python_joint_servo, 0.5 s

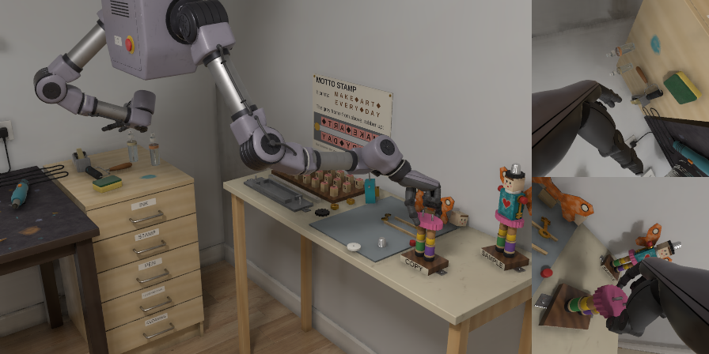R joints 3 31 74 -7 -47 22, 466 -611 938, -9 -42 -91, 94 -33 6, 31, tips 14 14 124, 23 75 125, 5 45 63, -12 42 56, -28 40 51. L joints -55 15 122 -48 -92 32, 23 484 1012, -69 59 -42, -71 -66 24, 96, tips 15 12 123, 26 -105 124, 5 -106 125, -16 -106 122, -40 -102 103. Torso joints 788. Base. Camera -693 -1584 1643, 51 77 -37, 83 -56 -3
right.servo_j([0.052, 0.542, 1.296, -0.125, -0.819, 0.391])
right.gripper.move(0.031)
right.move_thumb(0.014, 0.014, 0.124)
right.move_index(0.023, 0.075, 0.125)
right.move_middle(0.005, 0.045, 0.063)
right.move_ring(-0.012, 0.042, 0.056)
right.move_little(-0.028, 0.040, 0.051)
left.servo_j([-0.962, 0.265, 2.135, -0.832, -1.609, 0.566])
left.gripper.move(0.096)
left.move_thumb(0.015, 0.012, 0.123)
left.move_index(0.026, -0.105, 0.124)
left.move_middle(0.005, -0.106, 0.125)
left.move_ring(-0.016, -0.106, 0.122)
left.move_little(-0.040, -0.102, 0.103)
torso.move(0.788)
base.move(0.000, 0.000, 0.000)

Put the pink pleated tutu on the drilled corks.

right.servo_j([0.056, 0.534, 1.278, -0.136, -0.801, 0.396])
right.gripper.move(0.033)
right.move_thumb(0.014, 0.012, 0.124)
right.move_index(0.023, 0.076, 0.125)
right.move_little(-0.027, 0.040, 0.051)
left.servo_j([-0.962, 0.266, 2.135, -0.831, -1.609, 0.566])
